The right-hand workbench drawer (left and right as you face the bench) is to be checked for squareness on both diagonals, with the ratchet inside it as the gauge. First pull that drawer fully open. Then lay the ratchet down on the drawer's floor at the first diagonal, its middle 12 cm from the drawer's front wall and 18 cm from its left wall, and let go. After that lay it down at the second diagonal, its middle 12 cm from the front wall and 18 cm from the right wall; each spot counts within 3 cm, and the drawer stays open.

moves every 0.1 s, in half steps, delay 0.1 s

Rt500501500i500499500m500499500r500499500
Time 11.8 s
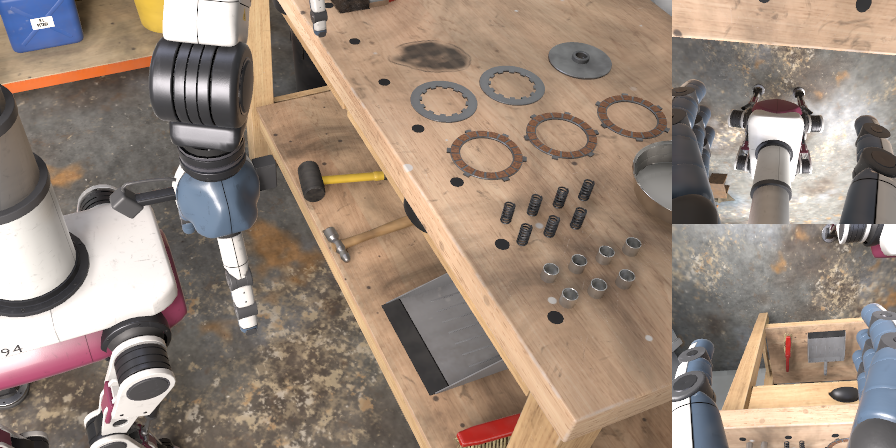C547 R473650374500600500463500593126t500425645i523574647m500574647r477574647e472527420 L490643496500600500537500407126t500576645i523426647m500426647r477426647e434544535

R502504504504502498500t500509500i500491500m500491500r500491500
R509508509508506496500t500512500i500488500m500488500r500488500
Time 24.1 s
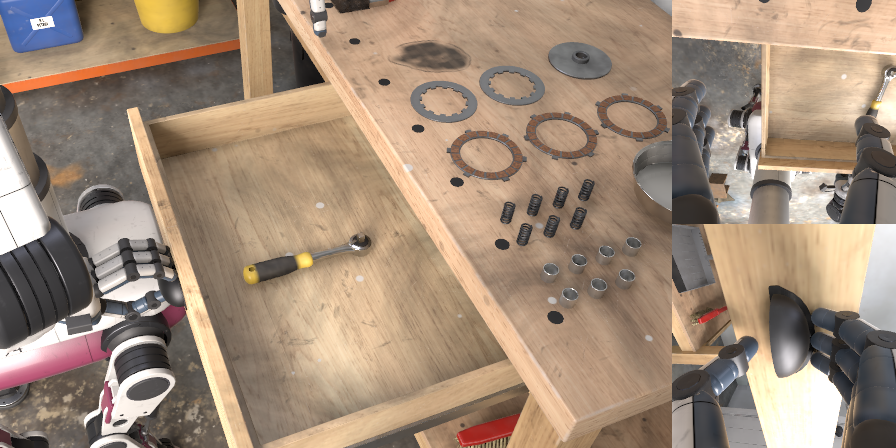C547 R443701409592513536512401505046t500467645i523532647m500532647r477532647e430634355 L490643496500600500537500407126t500576645i523426647m500426647r477426647e434544535

R494500496t500501500
R479500489500500502500
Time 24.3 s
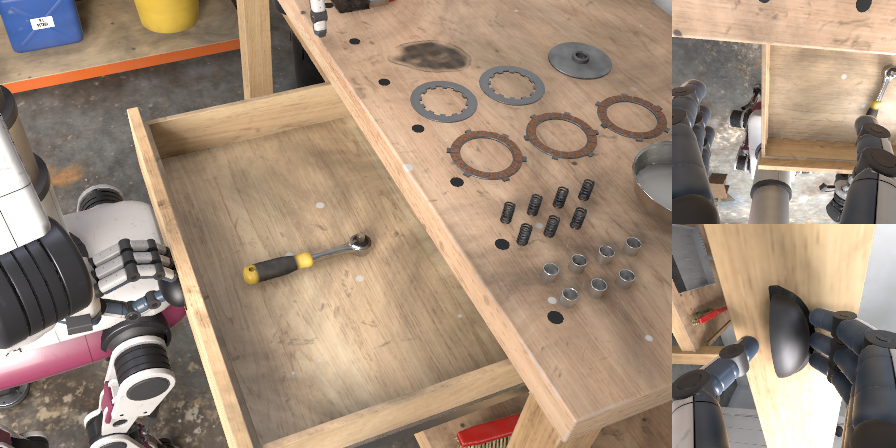C547 R443701409592513536512401505045t500468645i523530647m500531647r477531647e430634355 L490643496500600500537500407126t500576645i523426647m500426647r477426647e434544535

R467496480498496508500
R466484470497488514500
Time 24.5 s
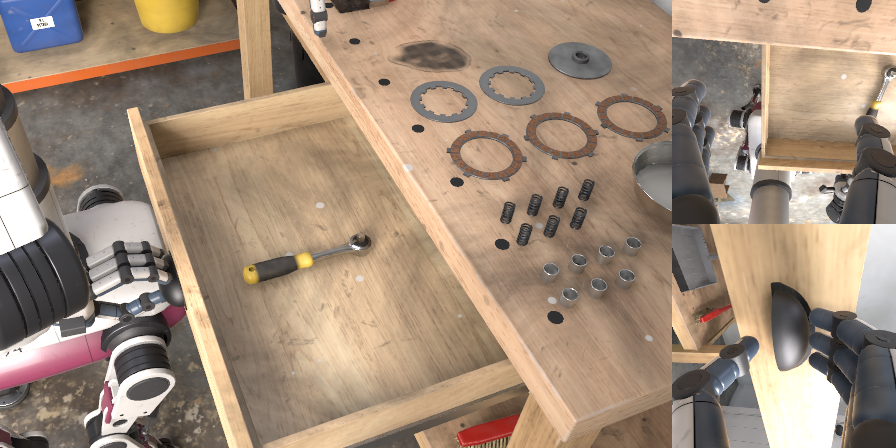C547 R440701408592514537513401505045t500468645i523531647m500531647r477531647e429634354 L490643496500600500537500407126t500576645i523426647m500426647r477426647e434544535

R474472464495480518500e517448445
R492460464495474518500
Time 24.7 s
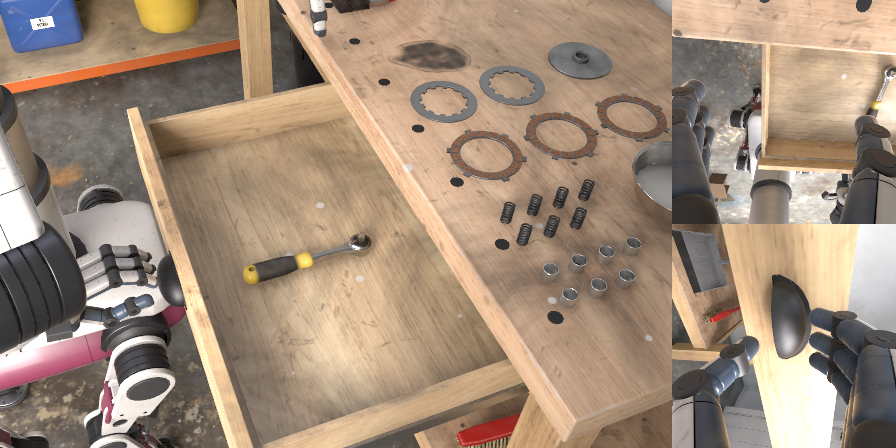C547 R437699404589520541519402507045t500468645i523530647m500531647r477531647e430631351 L490643496500600500537500407126t500576645i523426647m500426647r477426647e434544535

R504454468497470518500
R508452471497468520500
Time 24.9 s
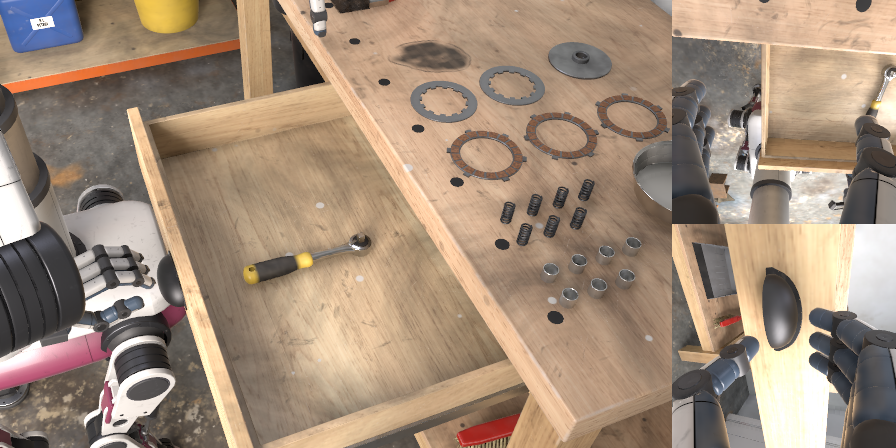C547 R436695401583527549525404511045t500468645i523530647m500531647r477531647e433624344 L490643496500600500537500407126t500576645i523426647m500426647r477426647e434544535

R508452469497468520500
R508454469499468520500
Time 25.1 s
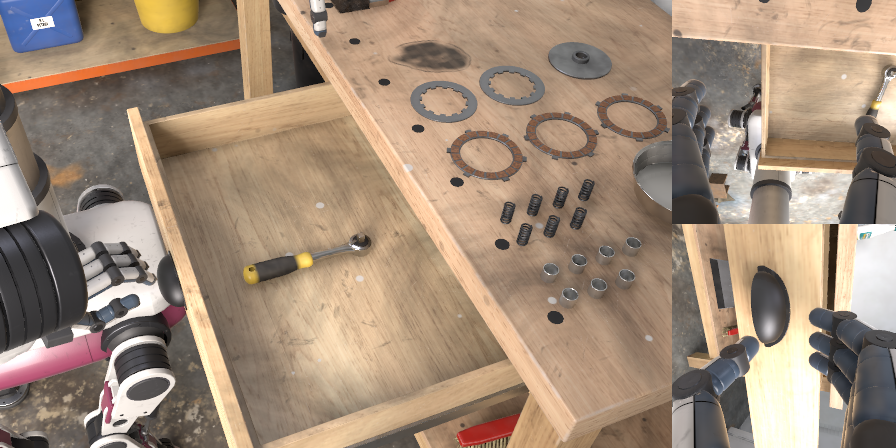C547 R437690398574534558531406516045t500468645i523530647m500531647r477531647e438613337 L490643496500600500537500407126t500576645i523426647m500426647r477426647e434544535

R510454469499468520500
R510452469497466520500
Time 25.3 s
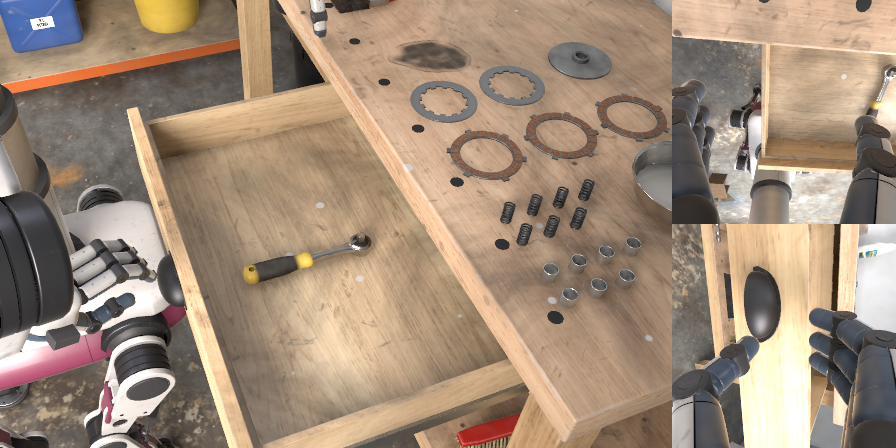C547 R437685395564540566536409520045t500468645i523530647m500531647r477531647e440601331 L490643496500600500537500407126t500576645i523426647m500426647r477426647e434544535

R510454473497466520500
R511456477495468520500
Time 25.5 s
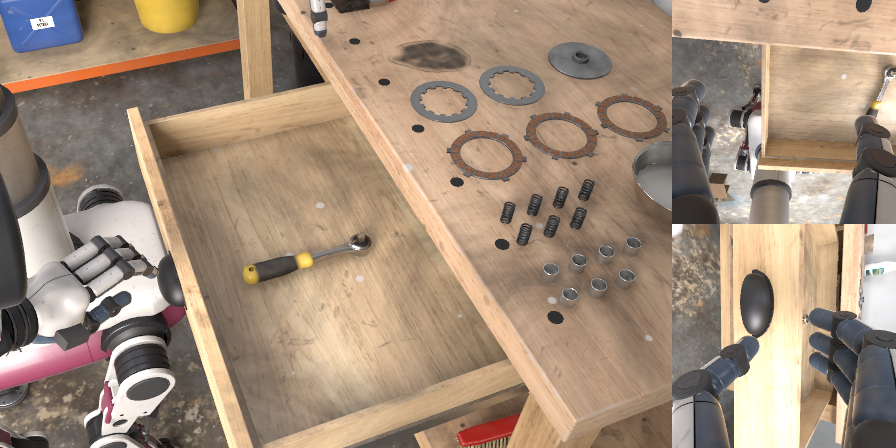C547 R438680392553545572540412526045t500468645i523530647m500531647r477531647e438588325 L490643496500600500537500407126t500576645i523426647m500426647r477426647e434544535

R515460479489468517500
R519468485481470513500
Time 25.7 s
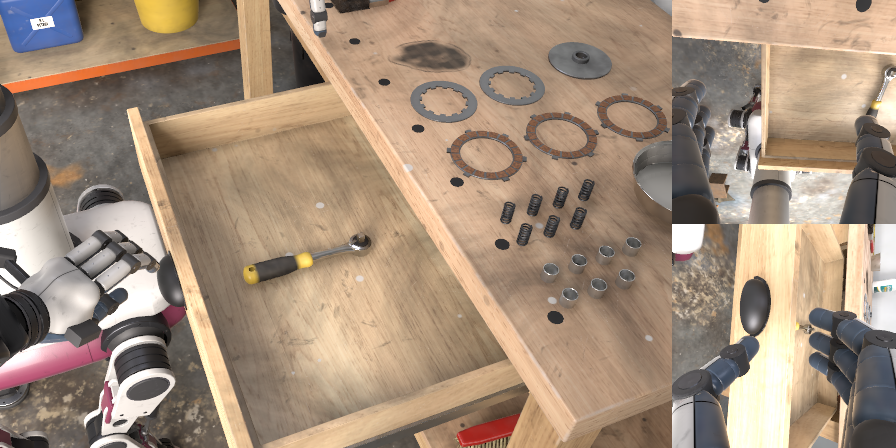C547 R439675390541550576543416533045t500468645i523530647m500531647r477531647e431575319 L490643496500600500537500407126t500576645i523426647m500426647r477426647e434544535

R526478492474472508500
R530484502470476502500
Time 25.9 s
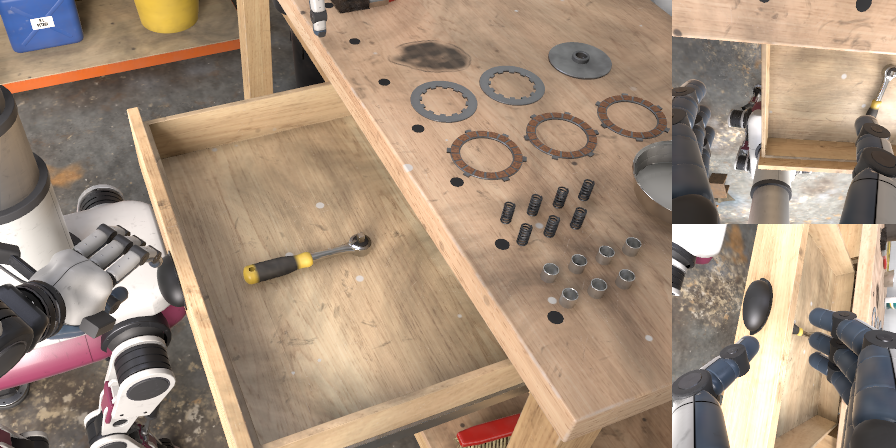C547 R441673388530558576542421544045t500468645i523530647m500530647r477530647e422566316 L490643496500600500537500407126t500576645i523426647m500426647r477426647e434544535

R531490508468480498500
R529494512468482496500
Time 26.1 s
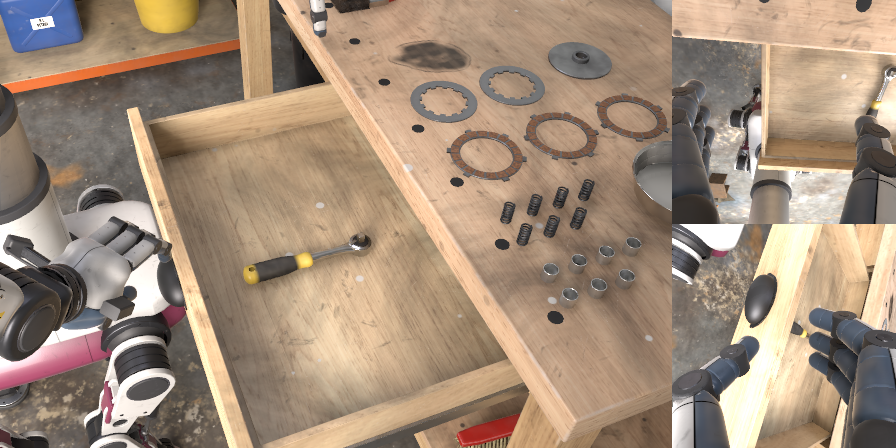C547 R444671389524567571538427556045t500468645i523530647m500530647r477530647e419562315 L490643496500600500537500407126t500576645i523426647m500426647r477426647e434544535

R527496514468482494500
R527496518468482494500
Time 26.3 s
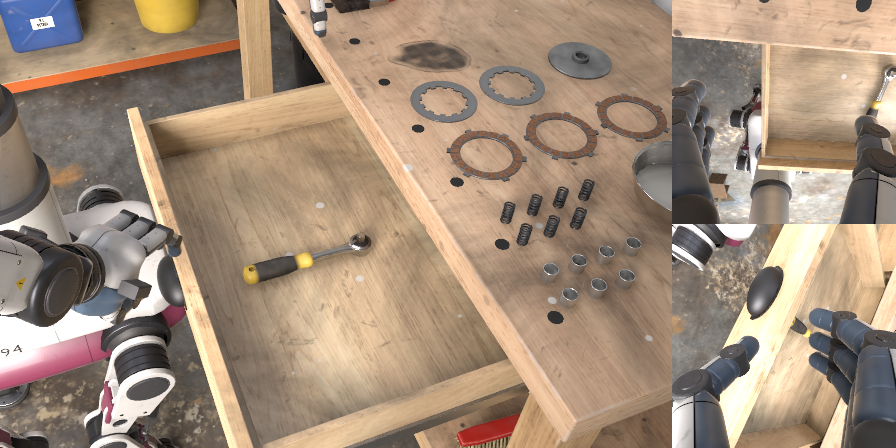C547 R447671390521574564533433567045t500468645i523530647m500530647r477530647e418560315 L490643496500600500537500407126t500576645i523426647m500426647r477426647e434544535

R527496518468484494500
R527498518466484494500
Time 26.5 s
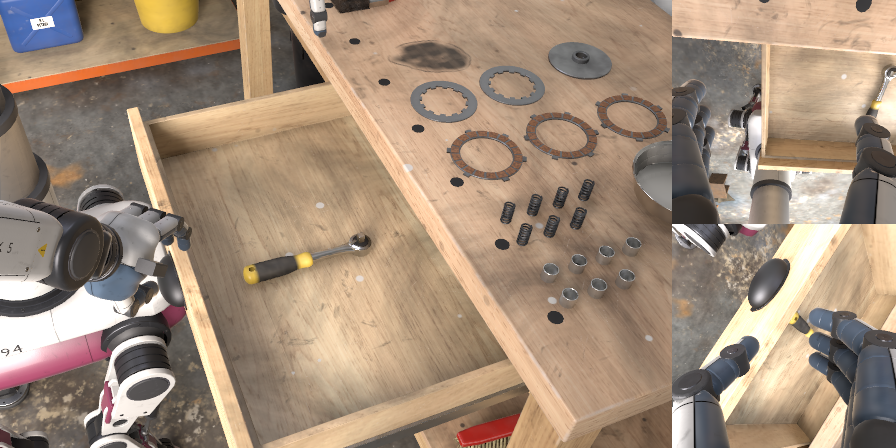C547 R450671392519581556526441577045t500468645i523530647m500530647r477530647e419560315 L490643496500600500537500407126t500576645i523426647m500426647r477426647e434544535

R529500520466482494500
R534506526468480496500
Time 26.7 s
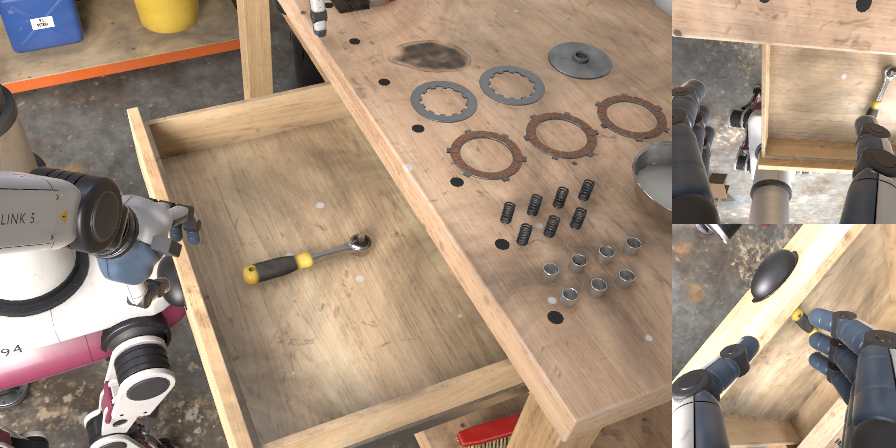C547 R453671394518587546520451585044t500468645i523530647m500530647r477530647e420562315 L490643496500600500537500407126t500576645i523426647m500426647r477426647e434544535

R540514530470478498500
R546520537472476500500
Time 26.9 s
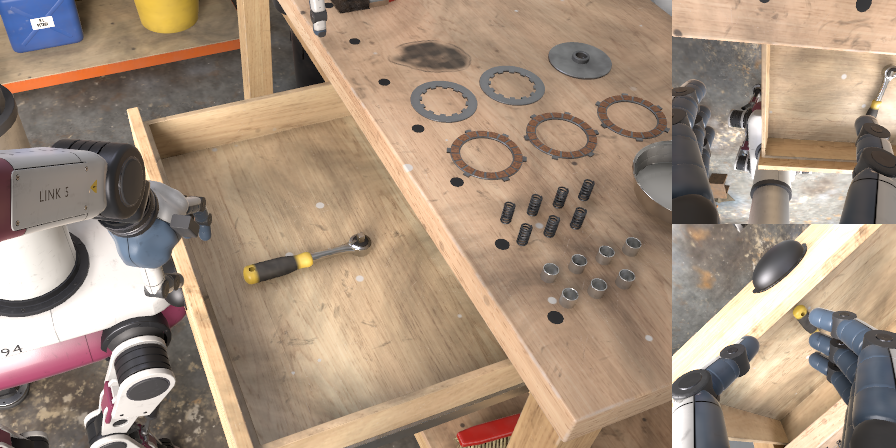C547 R456672396515592537512461591044t500468645i523530647m500530647r477530647e425566317 L490643496500600500537500407126t500576645i523426647m500426647r477426647e434544535

R551526543474474502500
R555534551474472504500
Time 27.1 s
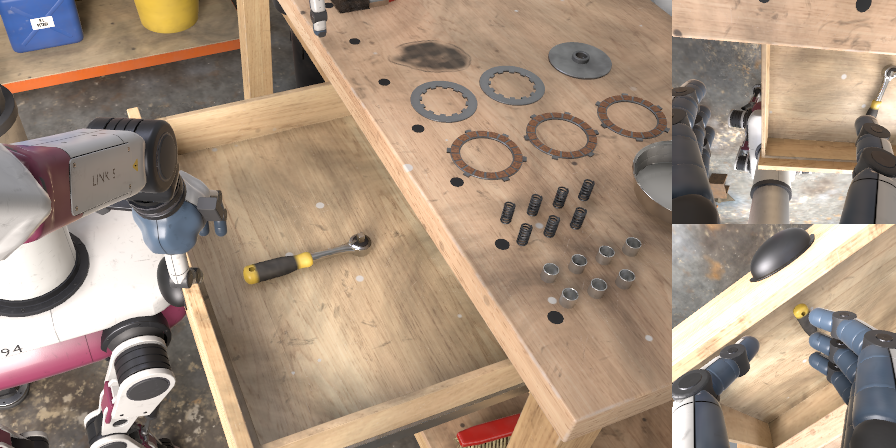C547 R461674400512595529504471596044t500468645i523530647m500530647r477530647e433571320 L490643496500600500537500407126t500576645i523426647m500426647r477426647e434544535

R559538554476470503500
R560542558478470505500
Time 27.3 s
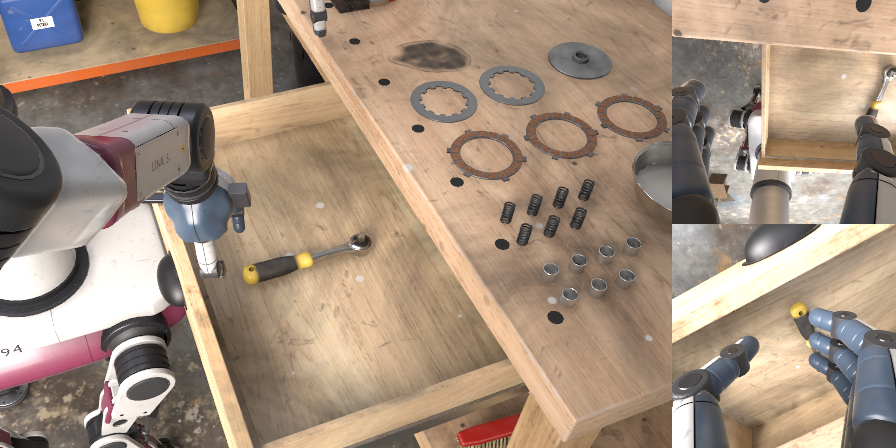C547 R467678406508597521494480598045t500468645i523530647m500530647r477530647e444578326 L490643496500600500537500407126t500576645i523426647m500426647r477426647e434544535

R560544558478470505500
R560544558478470505500e580544595
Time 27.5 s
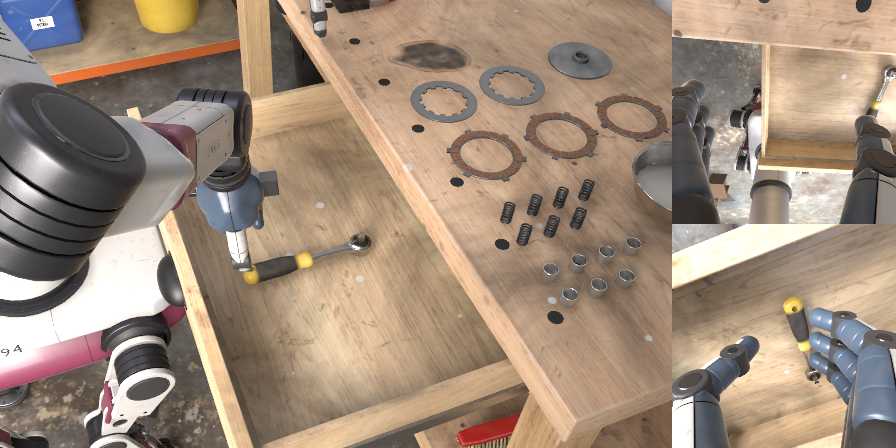C547 R474683412504599514483487598045t500468645i523530647m500530647r477530647e454583335 L490643496500600500537500407126t500576645i523426647m500426647r477426647e434544535

R557546555480472505500e566540594
R551556545484478505500e550542589
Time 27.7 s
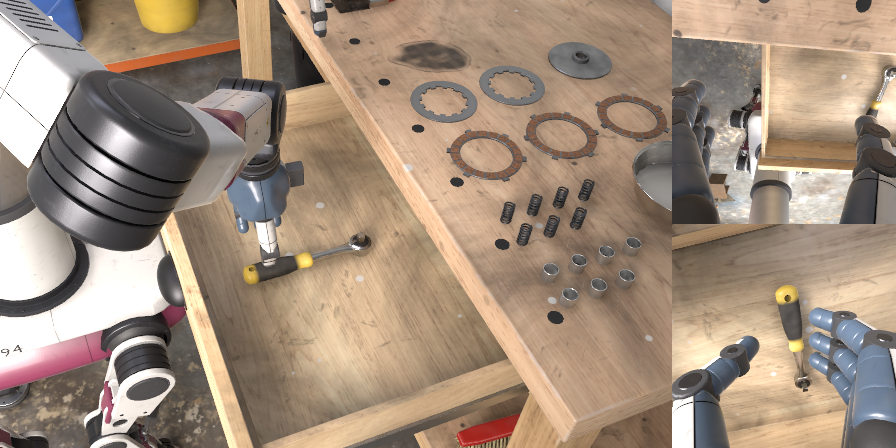C547 R480688418500600506472494596045t500468645i523530647m500530647r477530647e463588345 L490643496500600500537500407126t500576645i523426647m500426647r477426647e434544535

R538558534490484503500
R521550517
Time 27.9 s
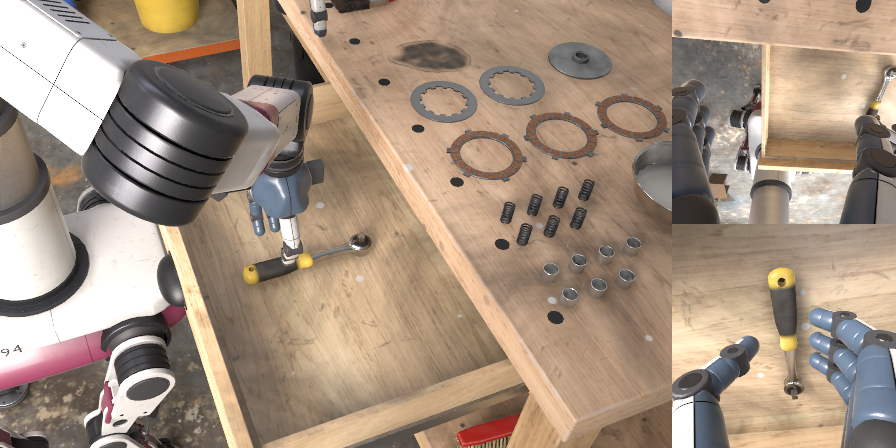C547 R485694422498600501465499594045t500468645i523530647m500530647r477530647e469592355 L490643496500600500537500407126t500576645i523426647m500426647r477426647e434544535

R510536505498498498500
R504518500
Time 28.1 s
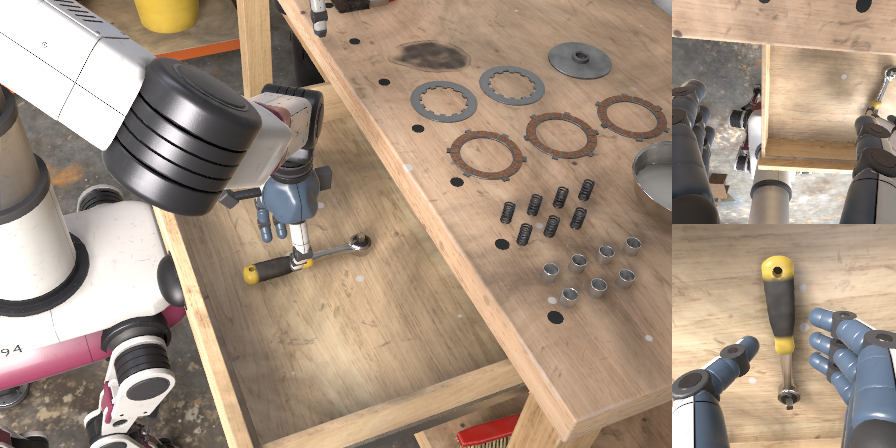C547 R487699423498600500463500593045t500468645i523530647m500530647r477530647e471595360 L490643497500600500537500407126t500576645i523426647m500426647r477426647e434544535

hold
hold
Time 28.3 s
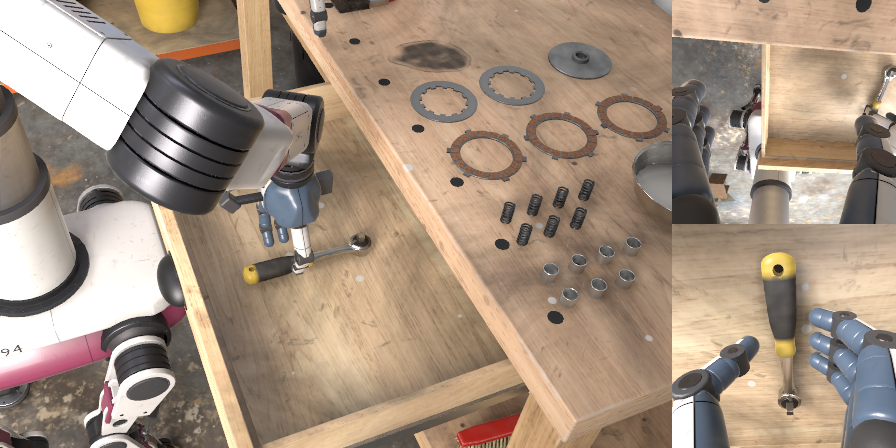C547 R487701424498600499463500593045t500468645i523530647m500530647r477530647e471596362 L490643496500600500537500407126t500576645i523426647m500426647r477426647e434544535

hold
R500504500
R500508500
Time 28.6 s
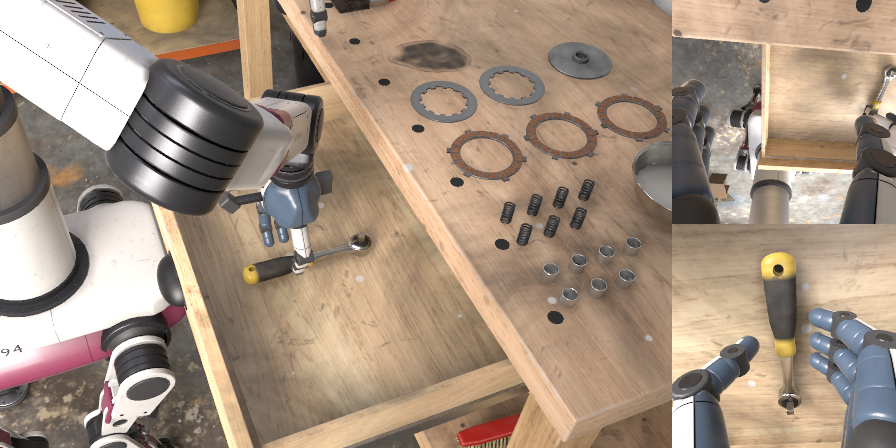C547 R487701423498600499463500593045t500468645i523530647m500530647r477530647e471596362 L490643496500600500537500407126t500576645i523426647m500426647r477426647e434544535

R500510500
R500510500
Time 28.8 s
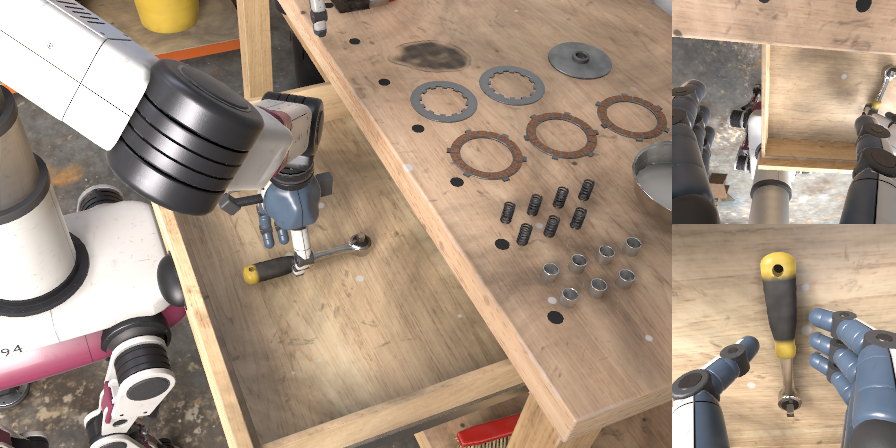C547 R487702424498600499463500593045t500468645i523530647m500530647r477530647e471597362 L490643496500600500537500407126t500576645i523426647m500426647r477426647e434544535

R500510498
R500510498
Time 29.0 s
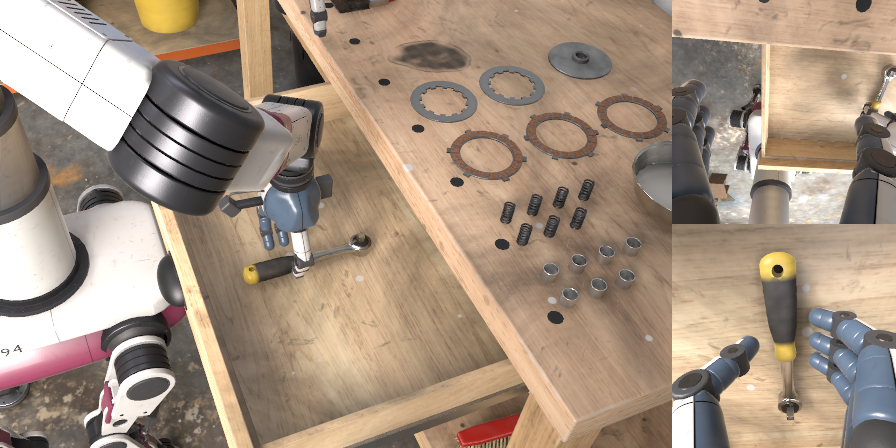C547 R487703424498600499463500593045t500468645i523530647m500530647r477530647e471597362 L490643496500600500537500407126t500576645i523426647m500426647r477426647e434544535

R500510500
R500510500
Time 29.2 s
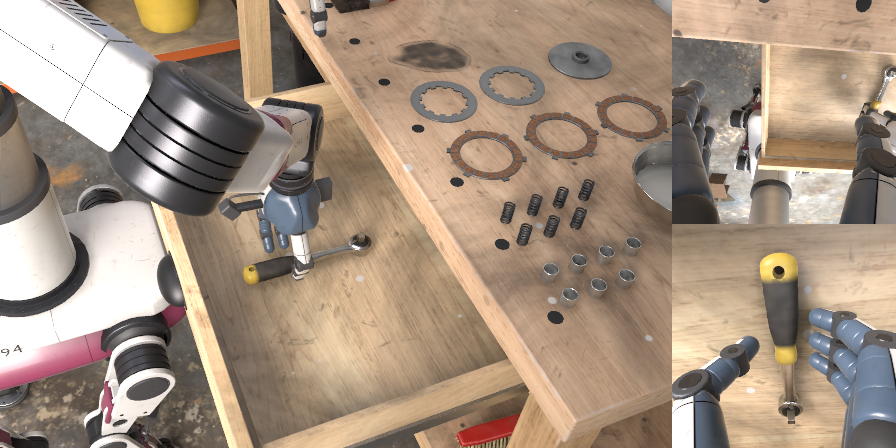C547 R487704423498600499463500593045t500468645i523530647m500530647r477530647e471598363 L490643496500600500537500407126t500576645i523426647m500426647r477426647e434544535

R500512500
R500512500
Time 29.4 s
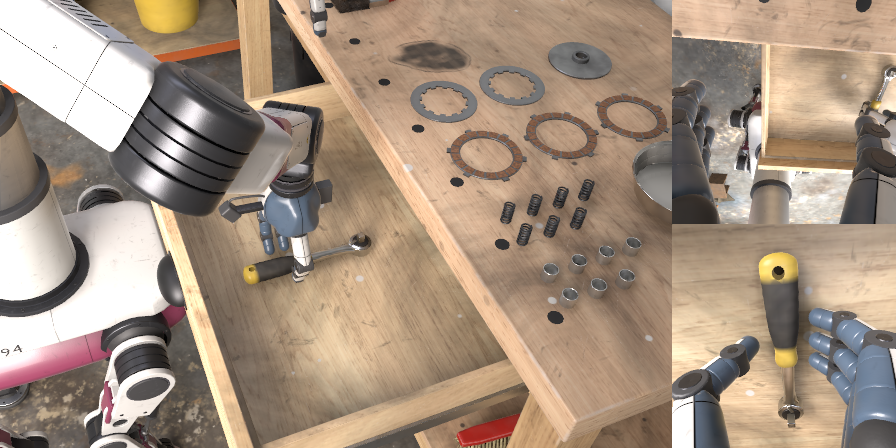C547 R487705423498600499463500593045t500468645i523530647m500530647r477530647e471598363 L490643496500600500537500407126t500576645i523426647m500426647r477426647e434544535

R500512500
R500512500
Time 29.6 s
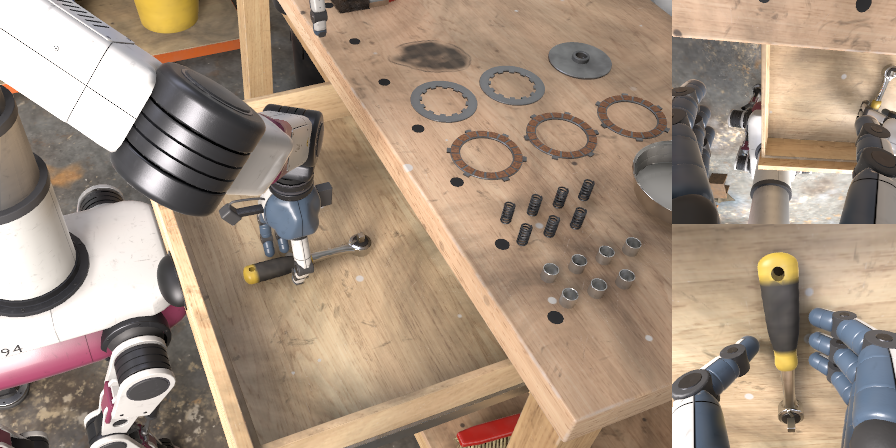C547 R487706423498600499463500593045t500468645i523530647m500530647r477530647e471599364 L490643496500600500537500407126t500576645i523426647m500426647r477426647e434544535

R500510500
R500500500
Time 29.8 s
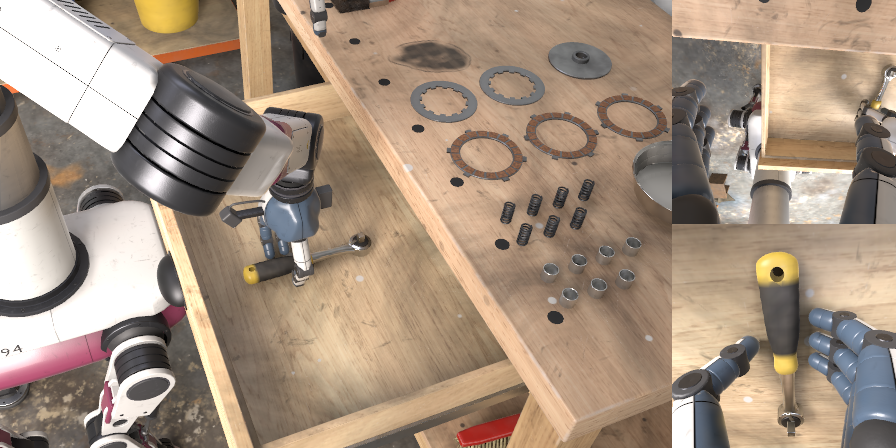C547 R487707424498600499463500593044t500468645i523530647m500530647r477530646e471599364 L490643496500600500537500407126t500576645i523426647m500426647r477426647e434544535

hold
hold
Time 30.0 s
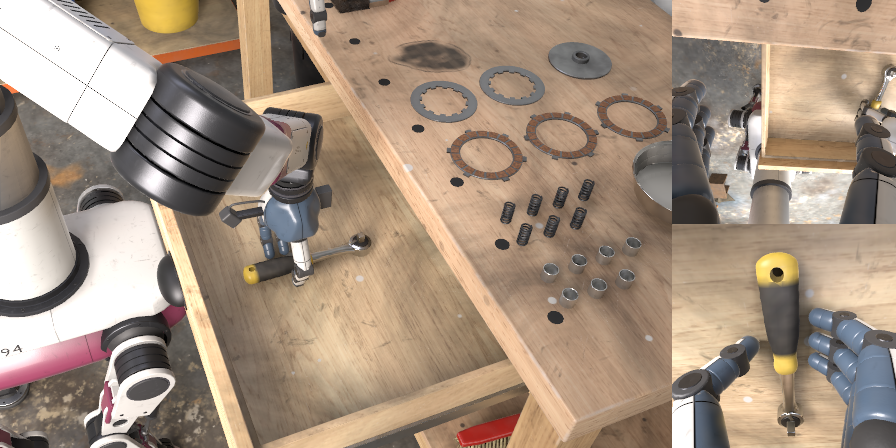C547 R487707423498600499463500593044t500468645i523530647m500530647r477530647e471599364 L490643496500600500537500407126t500576645i523426647m500426647r477426647e434544535

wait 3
Rt500502500i500498500m500498500r500498500
Rt500505500i500495500m500495500r500495500
hold
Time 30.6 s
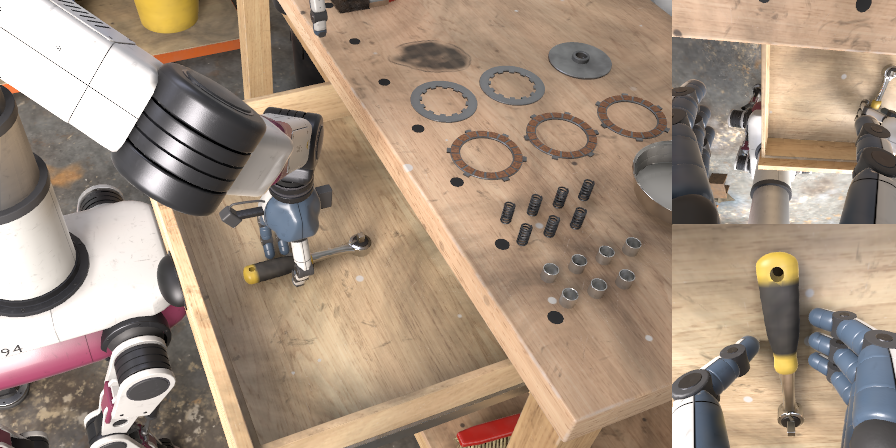C547 R487707423498600499463500593044t500468645i523530647m500530647r477530647e471599364 L490643496500600500537500407126t500576645i523426647m500426647r477426647e434544535

Rt500505500i500495500m500495500r500495500
Rt500505500i500495500m500495500r500495500
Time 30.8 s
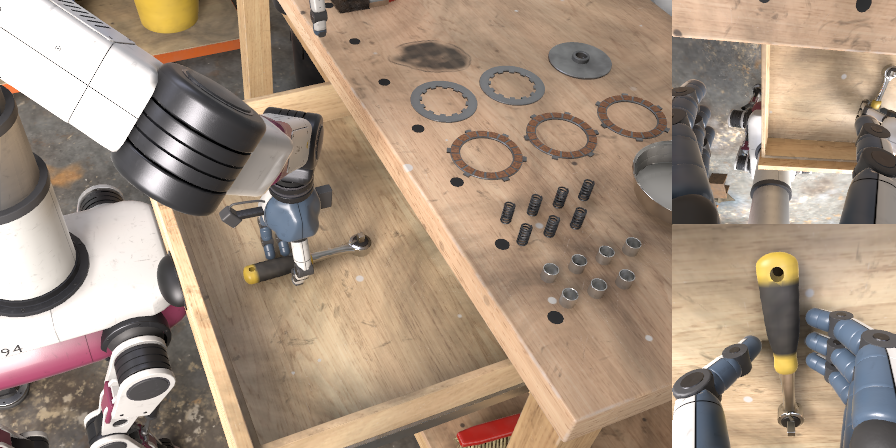C547 R487707423498600499463500593038t500471645i523527647m500527647r477527647e471599364 L490643496500600500537500407126t500576645i523426647m500426647r477426647e434544535

Rt500505500i500495500m500495500r500495500
Rt500505500i500495500m500495500r500495500
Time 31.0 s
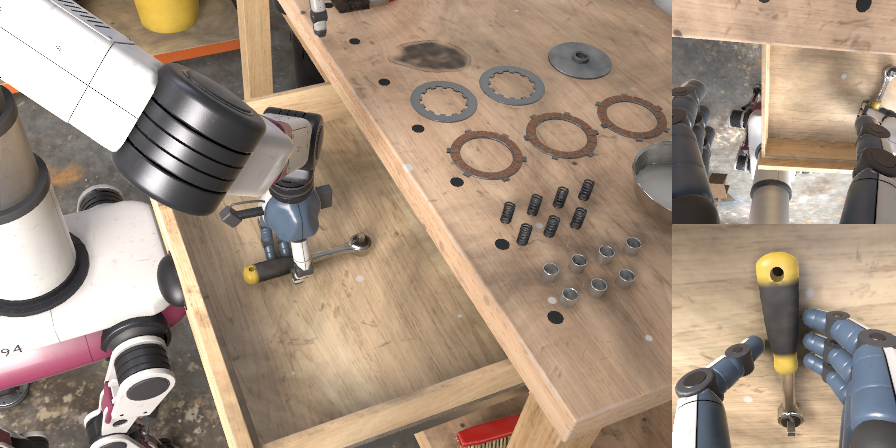C547 R487707423498600499463500593033t500474645i523524647m500524647r477525647e471599364 L490643496500600500537500407126t500576645i523426647m500426647r477426647e434544535

Rt500505500i500495500m500495500r500495500
Rt500505500i500499500m500495500r500495500
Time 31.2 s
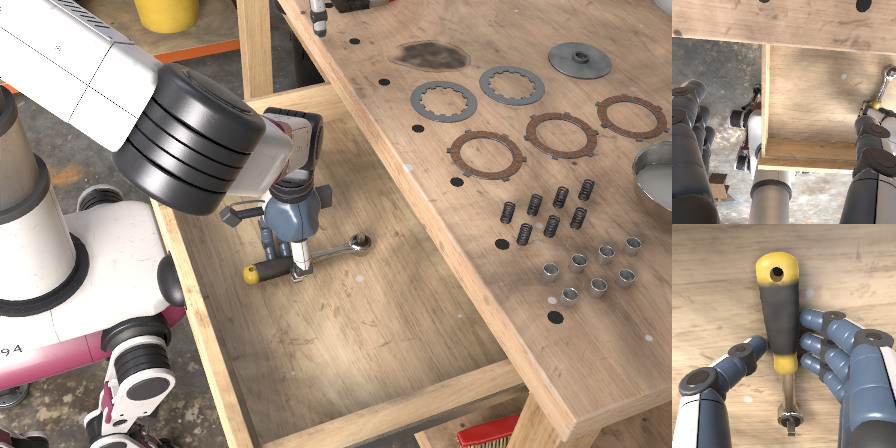C547 R487707423498600499463500593027t500476645i523522647m500521647r477522647e471599364 L490643496500600500537500407126t500576645i523426647m500426647r477426647e434544535

Rt500505500i500501500m500495500r500495500
Rt500499500m500499500r500495500
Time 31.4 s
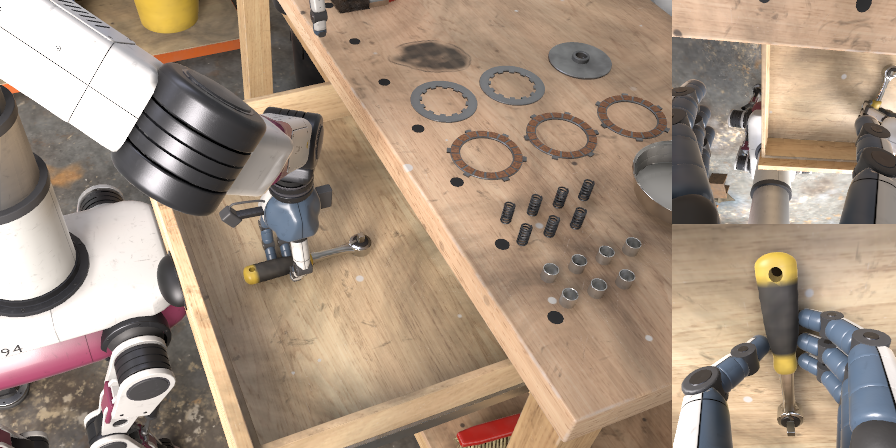C547 R487707424498600499463500593023t500478645i523521647m500519647r477519647e471599364 L490643496500600500537500407126t500576645i523426647m500426647r477426647e434544535

Rt500502499i500498499m500498499r500499499
Rt500511496i500493498m500494498r500495498
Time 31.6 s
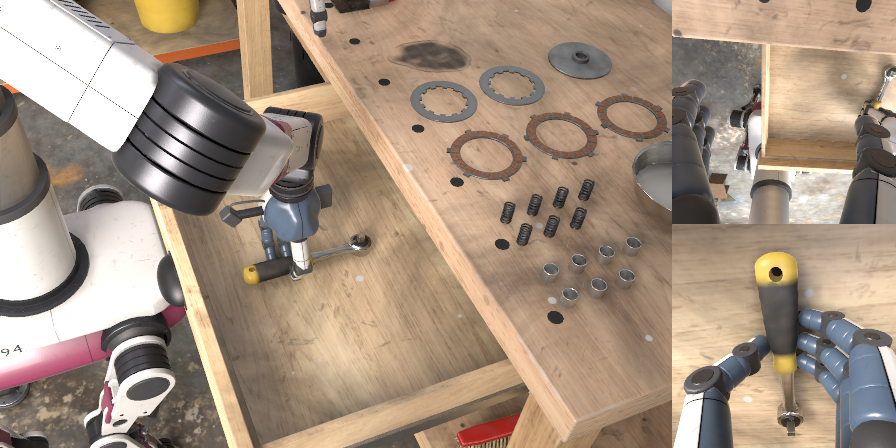C547 R487707424498600499463500593022t500479645i523522647m500519647r477518647e471599364 L490643496500600500537500407126t500576645i523426647m500426647r477426647e434544535

Rt500520492i500489497m500489497r500491497
Rt500524489i500487496m500487495r500488496
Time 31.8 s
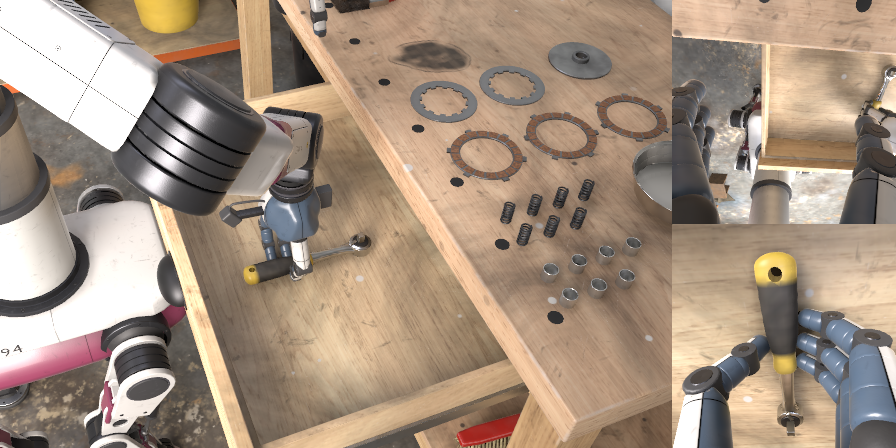C547 R487707423498600499463500593021t500479645i523521646m500518647r477517646e471599364 L490643496500600500537500407126t500576645i523426647m500426647r477426647e434544535

R500490500t500522490
R500478500t500522490m500487495
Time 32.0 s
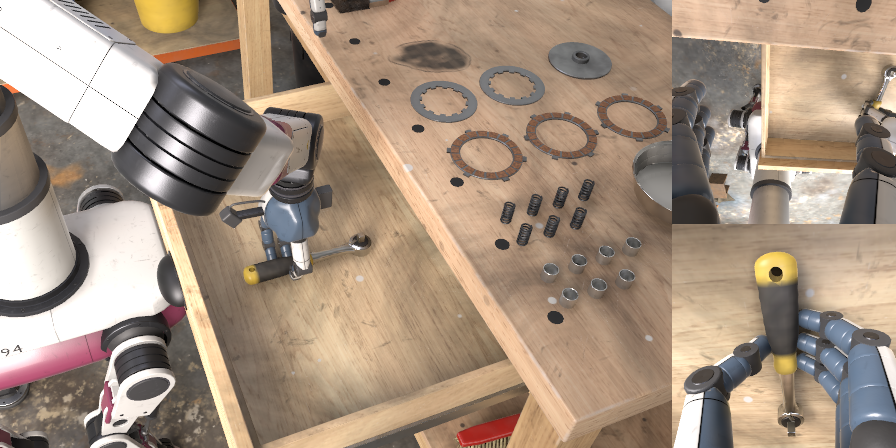C547 R487707423498600499463500593019t500481644i523520646m500518647r477517646e471599364 L490643496500600500537500407126t500576645i523426647m500426647r477426647e434544535

R500466500502500498500
R500454500
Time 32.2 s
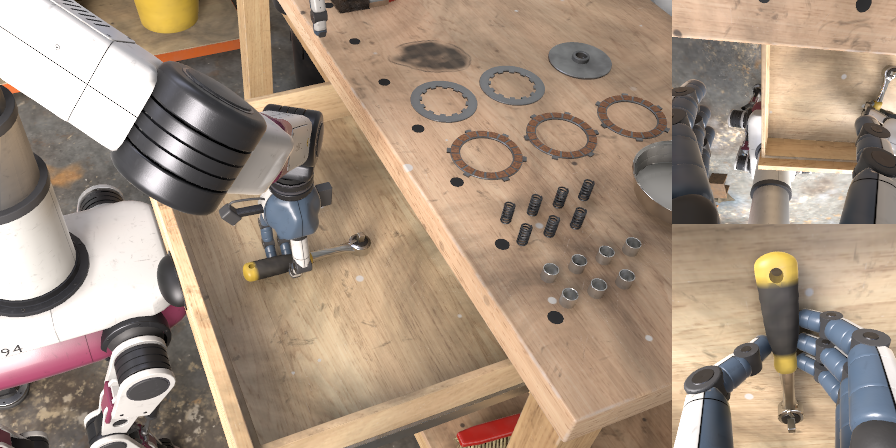C547 R487705423498600499463500593019t500481644i523520646m500518647r477517647e471598363 L490643496500600500537500407126t500576645i523426647m500426647r477426647e434544535

R500456500502502498500
R500464500
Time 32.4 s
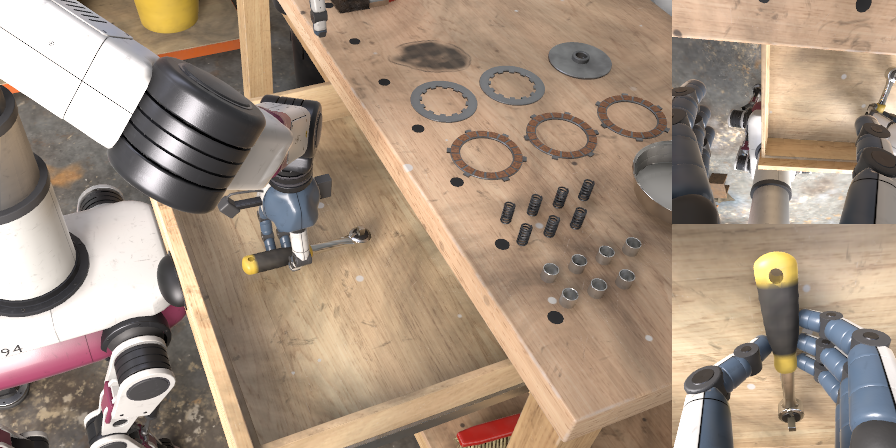C547 R487701423499600500463500593019t500481644i523520646m500518647r477517647e471595361 L490643496500600500537500407126t500576645i523426647m500426647r477426647e434544535

R500480500500500498500
hold
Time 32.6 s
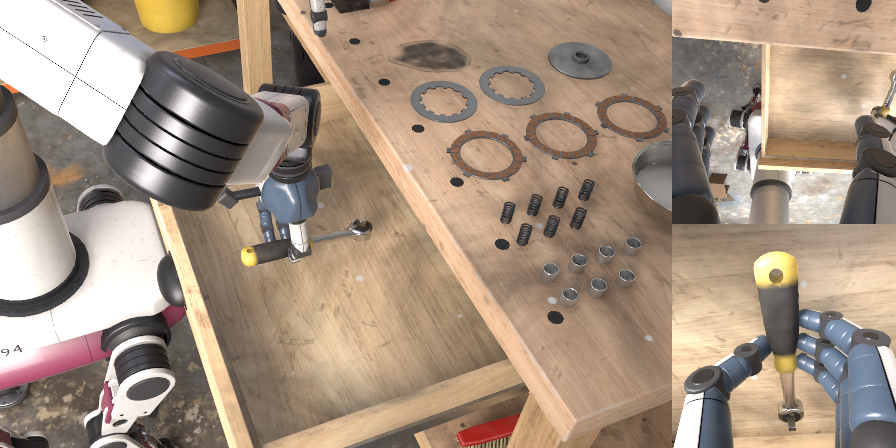C547 R487697423499600500464499593019t500481644i523520646m500518647r477517647e471593360 L490643496500600500537500407126t500576645i523426647m500426647r477426647e434544535

R500498500
hold
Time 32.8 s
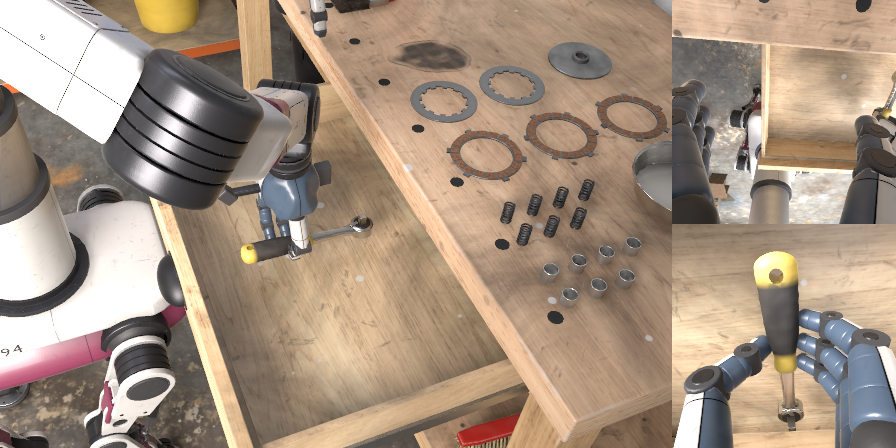C547 R487696423500600500463500593019t500481644i523520646m500518647r477517647e471593360 L490643496500600500537500407126t500576645i523426647m500426647r477426647e434544535

hold
R496498504500496498500
R491500511500490498500e498508502
R485500519502482500500
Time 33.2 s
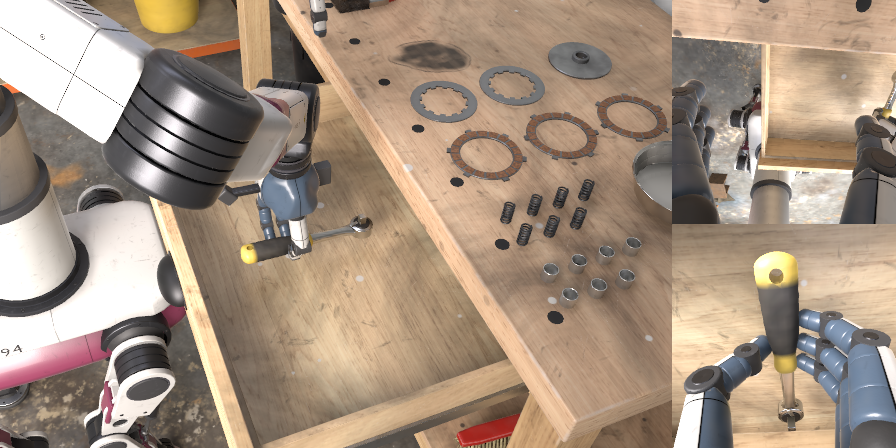C547 R487696423500600500462500593019t500481644i523520646m500518647r477517647e471593360 L490643496500600500537500407126t500576645i523426647m500426647r477426647e434544535

R479500525502474500500
R474500532500468498500
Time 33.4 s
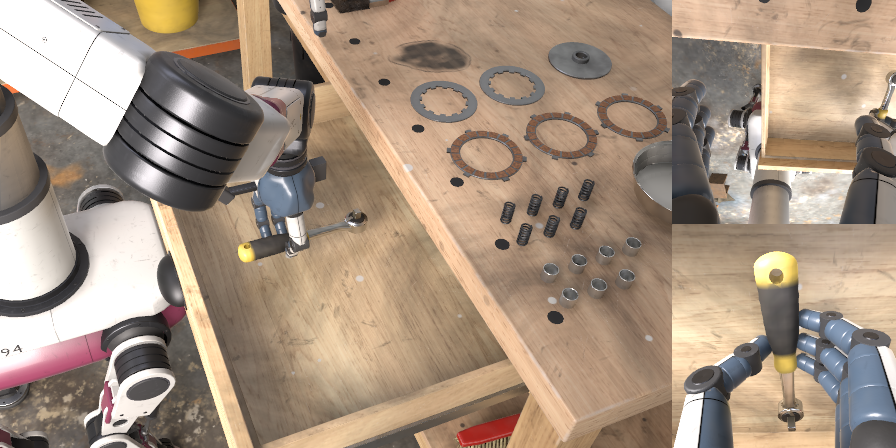C547 R486696425500600500457500590019t500481644i523520646m500518647r477517647e471594360 L490643496500600500537500407126t500576645i523426647m500426647r477426647e434544535

R470500536500464498500
R470500536500464498500
